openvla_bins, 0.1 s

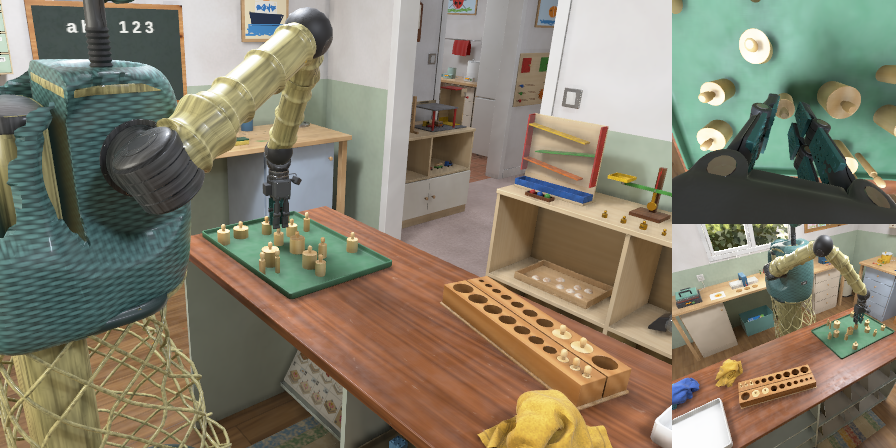R -185 -10 1795, -3 93 35, 42 33 -84, 24. Base. Camera 727, 3 -93 -36

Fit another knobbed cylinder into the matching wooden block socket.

128 132 129 128 128 128 55 128 128 128
